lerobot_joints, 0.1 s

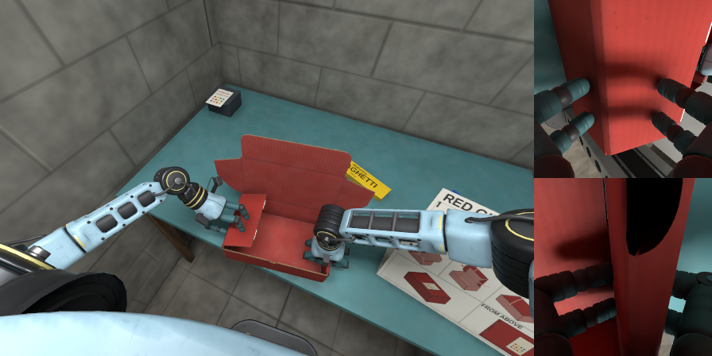R joints 72 15 -121 86 -111 63 -9, 384 -76 809, 0 -14 -99, 4 -99 14, 4, tips 19 -12 107, 19 7 107, -19 8 107, -19 -11 106. L joints -5 48 -18 106 -98 68 -73, 370 190 894, 3 -65 -76, 4 -76 65, 57, tips 19 37 119, 19 -37 119, -19 -36 118, -19 37 119. Torso joints 821. Base. Head 17 54. Camera 122 24 1512, 57 18 -81, 30 -95 0
{"right_j1.pos": 71.6, "right_j2.pos": 15.0, "right_j3.pos": -120.7, "right_j4.pos": 86.1, "right_j5.pos": -110.6, "right_j6.pos": 63.1, "right_j7.pos": -9.1, "right_grip.pos": 3, "right_thumb_x.pos": 18.6, "right_thumb_y.pos": -12.5, "right_thumb_z.pos": 106.5, "right_index_x.pos": 18.6, "right_index_y.pos": 7.3, "right_index_z.pos": 106.5, "right_middle_x.pos": -18.6, "right_middle_y.pos": 7.9, "right_middle_z.pos": 106.9, "right_ring_x.pos": -18.6, "right_ring_y.pos": -11.4, "right_ring_z.pos": 106.3, "left_j1.pos": -5.2, "left_j2.pos": 48.3, "left_j3.pos": -17.7, "left_j4.pos": 105.9, "left_j5.pos": -97.8, "left_j6.pos": 67.7, "left_j7.pos": -73.3, "left_grip.pos": 51, "left_thumb_x.pos": 18.5, "left_thumb_y.pos": 37.0, "left_thumb_z.pos": 119.1, "left_index_x.pos": 18.6, "left_index_y.pos": -36.6, "left_index_z.pos": 119.4, "left_middle_x.pos": -18.6, "left_middle_y.pos": -36.4, "left_middle_z.pos": 118.5, "left_ring_x.pos": -18.6, "left_ring_y.pos": 36.7, "left_ring_z.pos": 118.9, "t1.pos": 820.9, "forward.pos": 0.0, "left.pos": 0.0, "turn_left.pos": 0.0, "pan.pos": 17.4, "tilt.pos": 53.6}

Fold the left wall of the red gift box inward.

{"right_j1.pos": 71.2, "right_j2.pos": 14.8, "right_j3.pos": -120.8, "right_j4.pos": 85.5, "right_j5.pos": -110.5, "right_j6.pos": 62.8, "right_j7.pos": -9.4, "right_grip.pos": 0, "right_thumb_x.pos": 18.6, "right_thumb_y.pos": -7.2, "right_thumb_z.pos": 103.4, "right_index_x.pos": 18.6, "right_index_y.pos": -5.5, "right_index_z.pos": 93.9, "right_middle_x.pos": -18.6, "right_middle_y.pos": -5.3, "right_middle_z.pos": 93.1, "right_ring_x.pos": -18.6, "right_ring_y.pos": 1.4, "right_ring_z.pos": 97.3, "left_j1.pos": -1.1, "left_j2.pos": 48.7, "left_j3.pos": -23.1, "left_j4.pos": 109.6, "left_j5.pos": -108.8, "left_j6.pos": 69.8, "left_j7.pos": -62.9, "left_grip.pos": 51, "left_thumb_x.pos": 18.5, "left_thumb_y.pos": 37.3, "left_thumb_z.pos": 119.5, "left_index_x.pos": 18.6, "left_index_y.pos": -36.8, "left_index_z.pos": 119.0, "left_middle_x.pos": -18.6, "left_middle_y.pos": -36.4, "left_middle_z.pos": 118.4, "left_ring_x.pos": -18.6, "left_ring_y.pos": 37.2, "left_ring_z.pos": 119.6, "t1.pos": 820.5, "forward.pos": 0.0, "left.pos": 0.0, "turn_left.pos": 0.0, "pan.pos": 17.4, "tilt.pos": 53.6}
